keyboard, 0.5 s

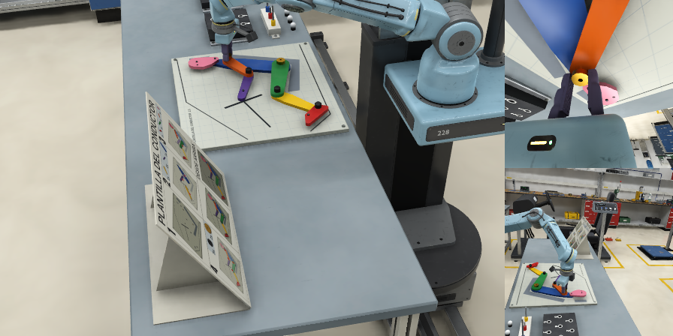R -124 1012 1747, 0 100 1, -28 1 -96, 23. Base. Camera 1061, -3 64 77, 100 5 0

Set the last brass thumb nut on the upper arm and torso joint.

> a7 w9 e61 x23
